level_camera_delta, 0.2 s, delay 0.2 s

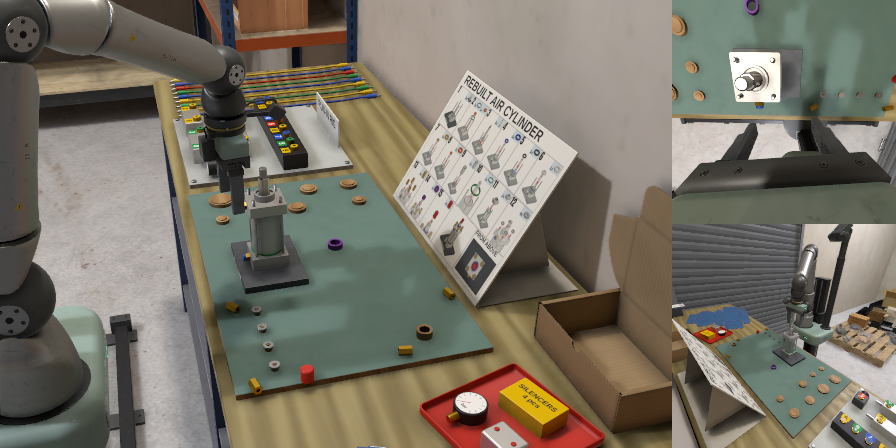R -185 616 1202, 0 100 0, 36 1 -93, 77. Base. Camera 1667, 0 49 87, 100 1 0

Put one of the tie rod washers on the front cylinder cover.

R507570444500490501460
